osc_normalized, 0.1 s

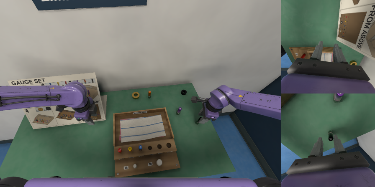R 411 -334 91, 0 1 -100, 98 -21 0, 36. L 380 240 147, 0 0 -100, 100 -4 0, 36. Base. Head 0 54. Camera 123 0 712, 59 0 -81, 0 -100 0

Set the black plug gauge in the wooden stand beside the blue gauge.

[0.013, -0.012, -0.019, 0.000, 0.000, 0.000, 0.23, 0.000, 0.000, 0.000, 0.000, 0.000, 0.000, 0.23, 0.000, 0.000, 0.000, 0.000, 0.000]
